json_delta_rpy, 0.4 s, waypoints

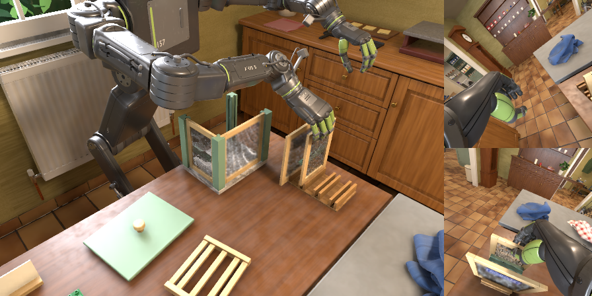R 569 55 197, 16 31 -94, 97 -21 10, 2, tips 16 40 124, 23 58 124, 3 57 124, -12 58 122, -28 60 110. L 579 284 292, 33 -6 -94, -93 16 -34, 24, tips 16 -27 124, 21 -66 125, 4 -66 125, -13 -67 122, -28 -69 109. Base. Camera 781 -734 720, -45 66 -60, 83 56 -1

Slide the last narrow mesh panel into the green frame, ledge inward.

{"right": {"position": {"x": -0.4, "y": 0.2, "z": 88.3}, "rotation": {"roll": 0.0, "pitch": -0.1, "yaw": -0.1}, "grip": 0.00, "thumb": {"thumb_x": 1.2, "thumb_y": 25.0, "thumb_z": -11.6}, "index": {"index_x": -1.5, "index_y": -10.5, "index_z": -4.4}, "middle": {"middle_x": 1.0, "middle_y": -11.3, "middle_z": -6.0}, "ring": {"ring_x": 0.0, "ring_y": -0.5, "ring_z": -0.2}, "little": {"little_x": 0.1, "little_y": -0.1, "little_z": 0.0}}, "left": {"position": {"x": -0.4, "y": -0.1, "z": 0.4}, "rotation": {"roll": 0.1, "pitch": 0.0, "yaw": 0.0}, "thumb": {"thumb_x": -0.2, "thumb_y": 0.0, "thumb_z": -0.3}, "index": {"index_x": 0.6, "index_y": 0.2, "index_z": -0.5}, "middle": {"middle_x": 0.0, "middle_y": -0.1, "middle_z": -0.7}, "ring": {"ring_x": 0.0, "ring_y": -0.1, "ring_z": 0.0}, "little": {"little_x": 0.1, "little_y": -0.1, "little_z": 0.0}}, "base": {"forward": 0.1, "left": -0.1, "turn_left": 0.0}}
